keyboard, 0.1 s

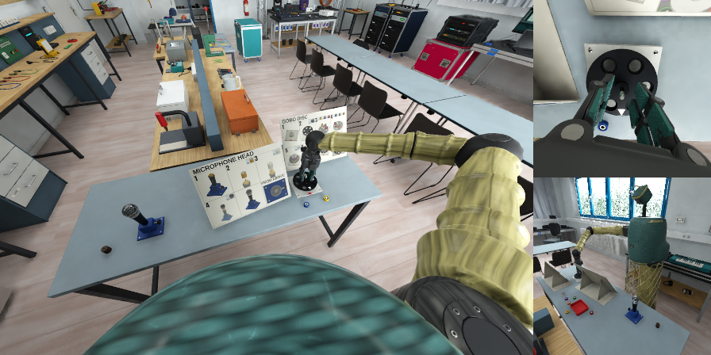R 209 712 610, 0 100 1, 100 0 5, 36. Base. Head -10 50. Camera 1651, 0 77 64, 100 0 0

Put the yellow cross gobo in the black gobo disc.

> d2 r7 s3 q2 z3
